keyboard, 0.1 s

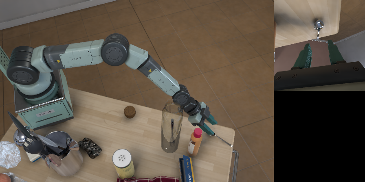R 263 1041 527, 63 71 -31, 44 0 90, 44. Camera 1115, -5 81 58, 100 7 0

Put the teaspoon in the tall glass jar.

> d1 f1
